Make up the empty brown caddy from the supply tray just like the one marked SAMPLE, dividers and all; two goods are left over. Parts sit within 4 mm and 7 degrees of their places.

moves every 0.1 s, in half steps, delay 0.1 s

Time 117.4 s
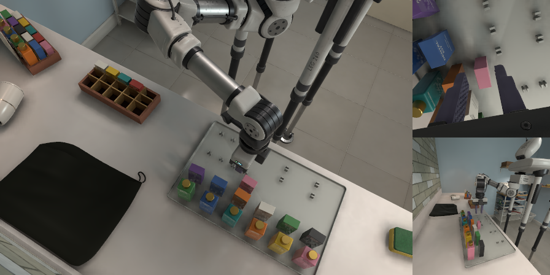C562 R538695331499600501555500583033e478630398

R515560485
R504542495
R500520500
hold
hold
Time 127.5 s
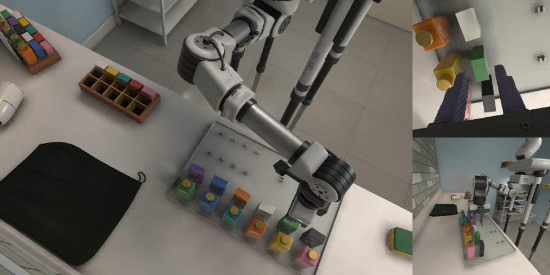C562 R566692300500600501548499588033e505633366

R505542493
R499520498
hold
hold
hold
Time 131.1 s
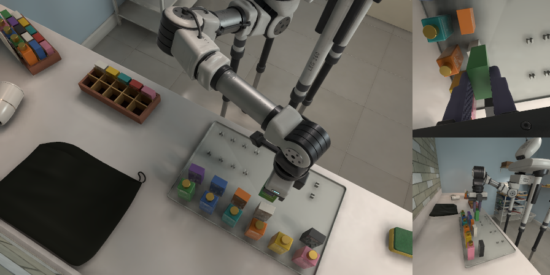C562 R548679314500600500548500588021e492626380

R406502579
R404502580
R403502578
R403500578500502500500
R406500579
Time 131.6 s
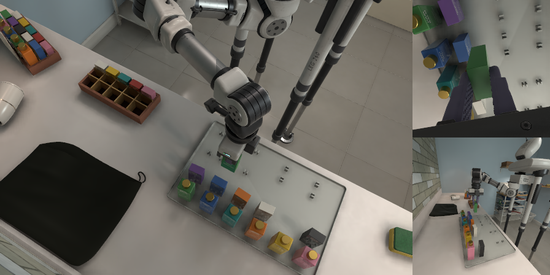C562 R524679333500600500548500588021e476627406

R406500579
R405500577
R405500577
R406500579
R407500578
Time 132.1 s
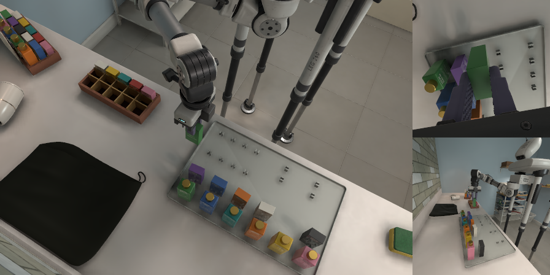C562 R500679353501600500549500587021e468631434

R406500579
R405500577501502502500
R405500577
R407500578e526494584
R406500579e530488579
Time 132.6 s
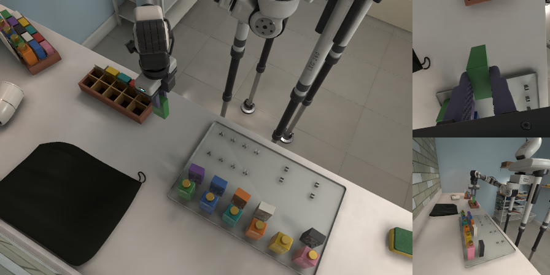C562 R476679372500600499549500587021e469637459

R406500579
R405500577
R405502577
R407500578e528484544
R407500578e527478538
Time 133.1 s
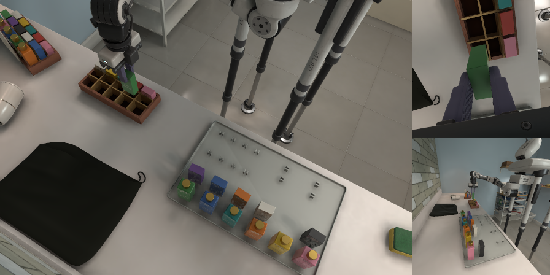C562 R452679392500600499549500587021e475638476

R406498579e520490530
R405500577
R407504578500502500500
R412510573
R429536559
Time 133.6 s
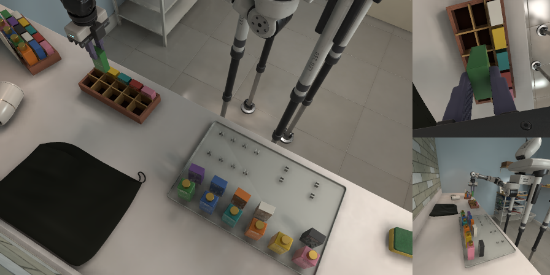C562 R428679411500600499550501587021e480637483

R451560539
R475562517
R491544505
R500522500
hold
